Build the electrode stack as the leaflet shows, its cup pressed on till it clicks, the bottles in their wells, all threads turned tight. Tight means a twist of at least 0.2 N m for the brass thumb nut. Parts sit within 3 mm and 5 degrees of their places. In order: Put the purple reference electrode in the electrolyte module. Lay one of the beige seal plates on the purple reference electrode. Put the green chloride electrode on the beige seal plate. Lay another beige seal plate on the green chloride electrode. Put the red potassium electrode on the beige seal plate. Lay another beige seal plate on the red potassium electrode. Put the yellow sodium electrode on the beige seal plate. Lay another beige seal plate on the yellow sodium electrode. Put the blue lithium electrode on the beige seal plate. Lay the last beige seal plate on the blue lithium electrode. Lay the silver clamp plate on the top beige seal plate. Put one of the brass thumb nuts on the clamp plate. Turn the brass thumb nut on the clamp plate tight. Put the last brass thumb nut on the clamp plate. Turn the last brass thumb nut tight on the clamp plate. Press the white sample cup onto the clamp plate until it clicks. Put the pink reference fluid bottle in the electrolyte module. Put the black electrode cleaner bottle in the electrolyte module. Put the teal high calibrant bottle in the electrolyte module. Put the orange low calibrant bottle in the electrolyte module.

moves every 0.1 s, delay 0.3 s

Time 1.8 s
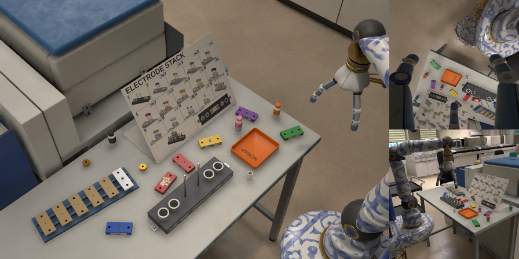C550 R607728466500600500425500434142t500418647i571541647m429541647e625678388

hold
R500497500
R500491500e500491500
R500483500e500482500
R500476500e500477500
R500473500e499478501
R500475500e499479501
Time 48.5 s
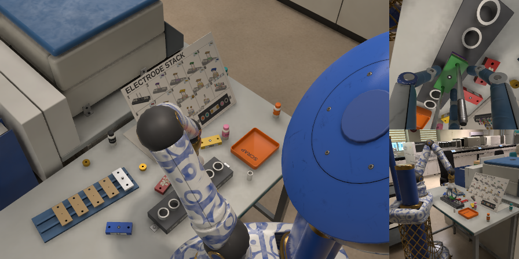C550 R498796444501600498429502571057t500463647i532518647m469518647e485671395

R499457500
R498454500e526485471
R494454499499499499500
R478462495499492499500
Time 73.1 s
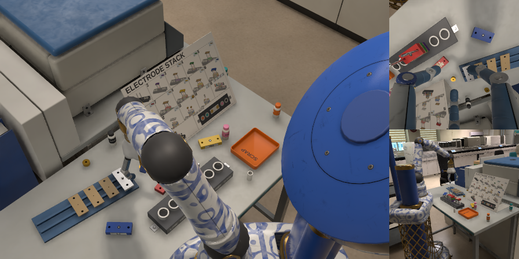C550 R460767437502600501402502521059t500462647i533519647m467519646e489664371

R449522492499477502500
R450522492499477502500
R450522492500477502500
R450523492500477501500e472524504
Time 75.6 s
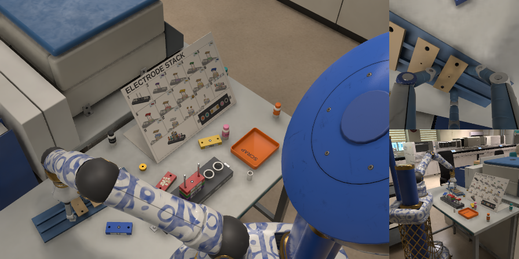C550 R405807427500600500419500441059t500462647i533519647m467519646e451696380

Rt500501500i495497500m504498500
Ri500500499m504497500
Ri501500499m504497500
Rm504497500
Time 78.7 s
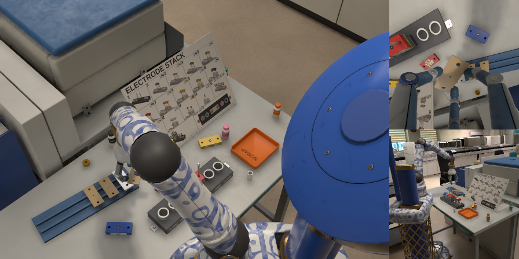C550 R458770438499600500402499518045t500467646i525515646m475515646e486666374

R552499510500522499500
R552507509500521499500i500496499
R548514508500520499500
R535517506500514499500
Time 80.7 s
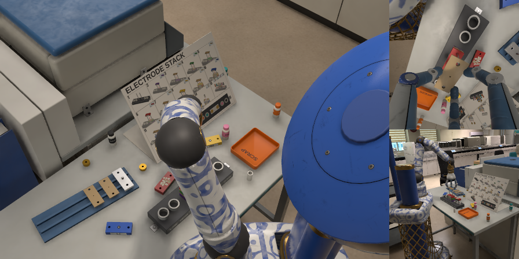C550 R498772444501600499430502571045t500466646i525514646m476515646e495662379

R500502500
hold
hold
hold
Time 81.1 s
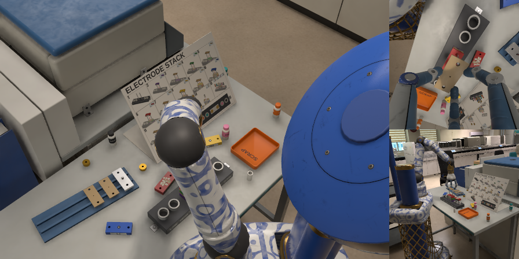C550 R498773444501600499430501571045t500466646i525514646m476515646e495662379

R500502502493500500500
R499506503487500500500
R499513503490500500500
R500518501
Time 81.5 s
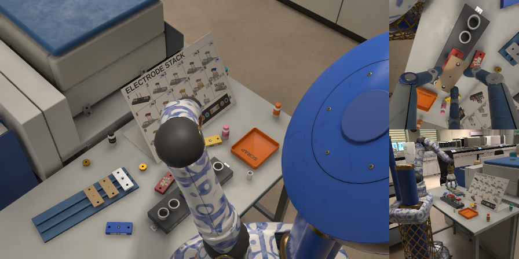C550 R498774444501600498430502571045t500466646i525514646m476515646e495662379

R501525498505500500500i500498500m501497499e491506505
R500530498510500500500e494503499
R500525498510500500500e497501499
R501517499506500500500t500505499i500499500m501497500
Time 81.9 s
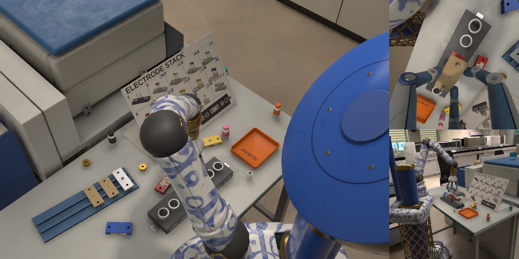C550 R498780445501599488430510570045t500466647i526514645m476514646e487667389

R500508499t500502500m500499500
R500502499501500500500t500499500i501500500m499500500
Rt500499500m499500500
Rt500498500i502501500m498501500
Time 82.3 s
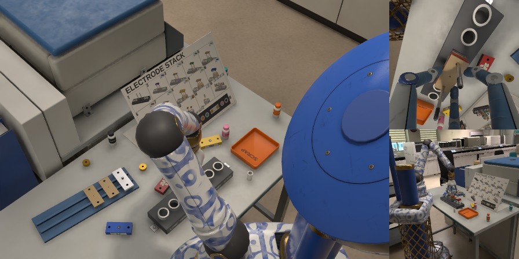C550 R498789444501600498430502571045t500466647i526514646m476515646e485669389

Rt500497500i503501500m498501500
R500500500i504501500m497501500
Rt500499500i503501500
Rt500501499i503502500m496502500
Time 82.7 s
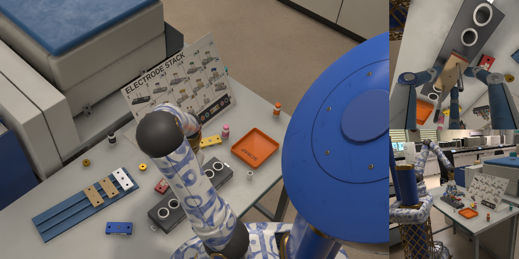C550 R498790444501600499430502571049t500464647i527515646m474516646e485669389

Rt500501500
Ri502502501m497502501
hold
hold
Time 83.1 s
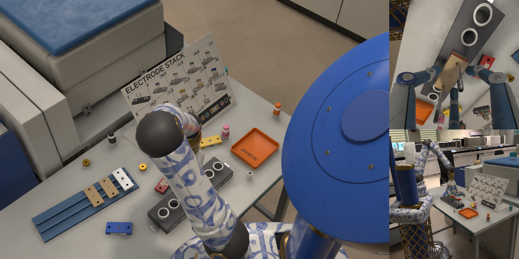C550 R498790444501600499430502571055t500463646i531517646m471517646e485669389

R500488500t500497500i503502500m496502500
R500474500
R500464500
R500460501
R503459509500502500500e517491484
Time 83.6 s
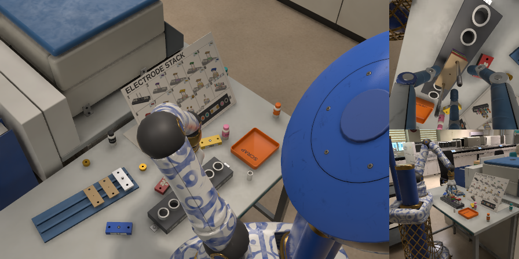C550 R498786444501600499430502571061t500461647i533519647m467519647e486668388

R507462518500504500500
R511473532500506500500
R514485544500509500500
R515498550500510500500
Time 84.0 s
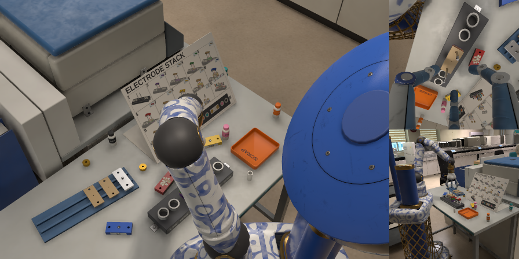C550 R499770446501600500431501572064t500460647i535520647m465520647e494663379

R515506551500510500500
R514512550501510500500e482529550
R514516549501511500500e487531548
R514518548502511500500e494531547
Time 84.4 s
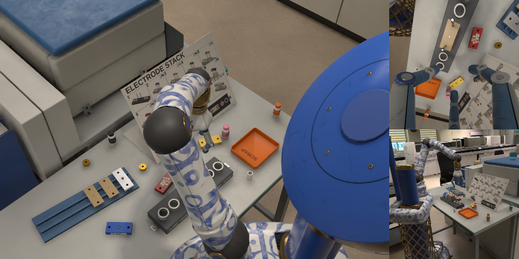C550 R504765464501600499440501580065t500460647i535520647m465520647e489667390

R514520547502510500500e500531545
R514525543502510500500e504532542
R512532538502510501500e505533538
R509540528502510501500
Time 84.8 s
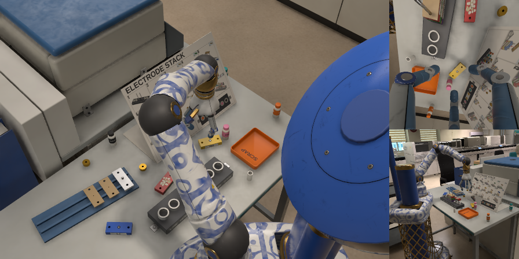C550 R510772485501600498453502588065t500460647i535520647m465520647e483680411

R507544518502509500500
R503538509502506500500
R501527503502503500500
R501514500
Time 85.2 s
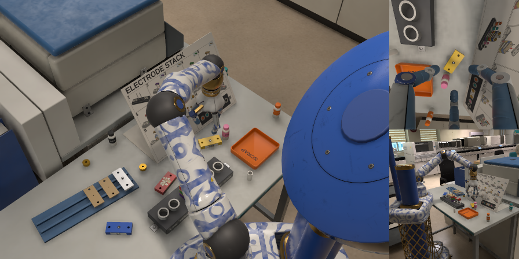C550 R514786499500600499466501594065t500460647i535520647m465520647e485694428

hold
hold
R499499500500500500500
hold
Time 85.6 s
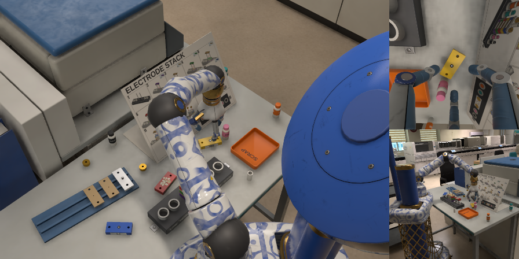C550 R515796500500600500470500595065t500460647i535520647m465520647e485700432

hold
R499509501
R498519501
R498525500
R499524500
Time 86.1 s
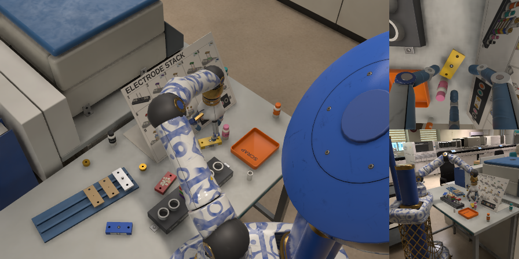C550 R515796500500600500470500595065t500460647i535520647m465520647e485700432

R500519500
R500513500
R500507499
hold
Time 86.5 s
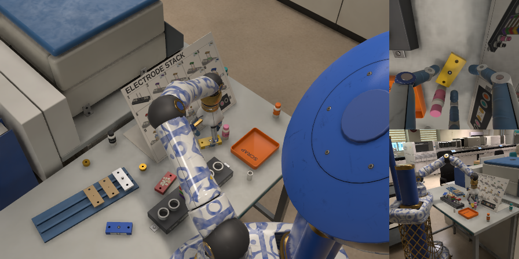C550 R514805500500600500470500595065t500460647i535520647m465520647e485705435

hold
Rt500503500i497499500m503498500
Rt500506500i495498500m504497500
Rm505497500
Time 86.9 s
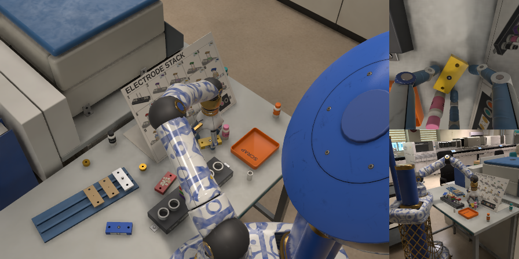C550 R514809500500600500470500595065t500460647i535520647m465520647e485706436

Rt500506500i496497500m505497500
Rt500506500i496497500m505497500
Rt500506500i496497500m505497500
Rt500500499i495497500m500500499
hold
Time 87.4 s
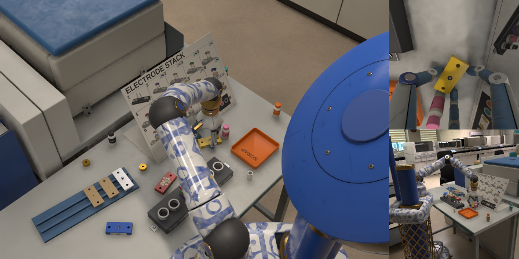C550 R514809500500600500470500595053t500466647i530518647m470517647e485706436

Rt500500499i495496499
Rt500504499i498498499m503498500
Rt500508498i495496497m507495498
Rt500508498i494496497m508495498
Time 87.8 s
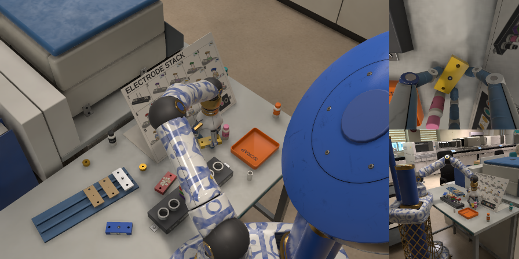C550 R514809500500600500470500595049t500466647i526516647m471517646e485706436

Rm505496498
Ri497495499m502496499
hold
Ri499495499
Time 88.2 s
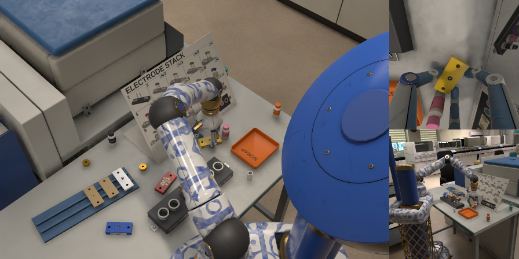C550 R514809500500600500470500595044t500467646i523515645m476516646e485706436

hold
R500498500
R498487499e496495495
R496474495500499500500i499495499m501495499e494487489
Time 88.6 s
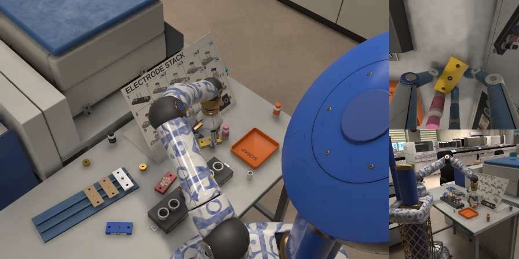C550 R514809500500600500470500595043t500467647i523515646m476516645e485706436

R488466484500496500500
R482462474500492500500
R478462468499490500500
R479463465499489500500
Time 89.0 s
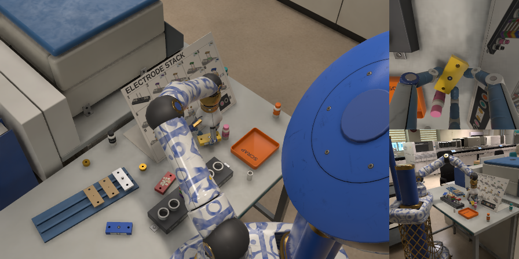C550 R513802499500600501469499595044t500467647i523515646m475516645e483704433

R482463464499489500500i500495499m500495499
R485462463499489500500
R490461462499489499500e504468456
R495462460499489499500e510469454
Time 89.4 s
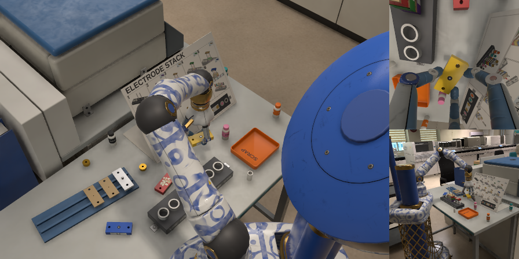C550 R504786486500600501456499590044t500467647i524515646m475515645e480689419

R498465457498489500500e518469453
R500470454498489500500
R499483451499489499500
R497496451499489499500
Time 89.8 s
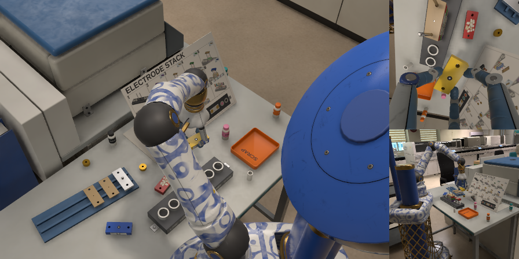C550 R501770469500600502442499582044t500467647i524514645m475515645e482674400

R497509463498493500500
R498515478498497500500
R499511491499499499500
hold
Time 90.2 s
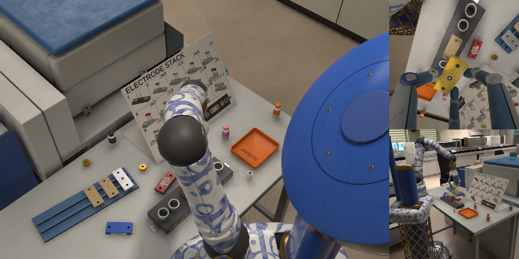C550 R500765450500600501430499572044t500467647i524514645m475515645e497662380

hold
hold
R499500500
R498500498
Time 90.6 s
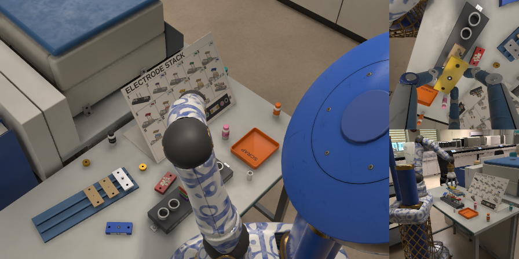C550 R500768446500600501429500571044t500467647i524514645m475515645e499661378

R497500497499500500500e495501498
R496500497
R496501497499500499500
R497501497
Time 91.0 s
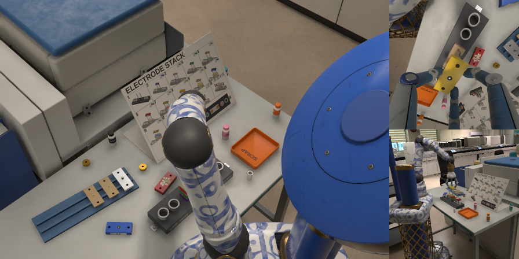C550 R500769446500600500429500571044t500467647i524514645m475515645e499661378

R497501497
R497502498
R498503498
R499503499
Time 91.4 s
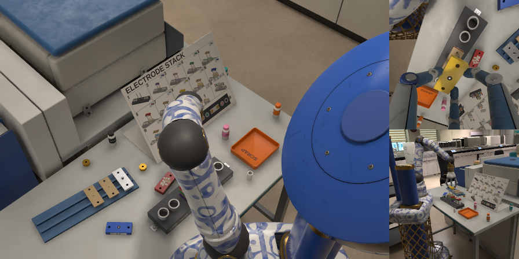C550 R498769444501600499430502571044t500467647i524514645m475515645e497662377

R500502499
R500502500
R500503500
hold
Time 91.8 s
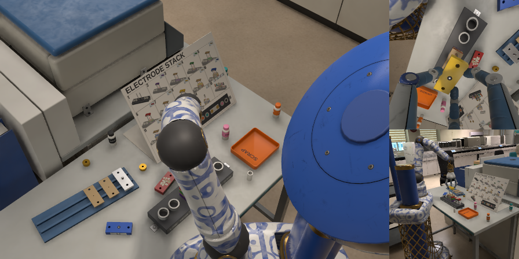C550 R497770444501600499430501571044t500467647i524514645m475515645e496662377

hold
hold
R500506500
R500513500
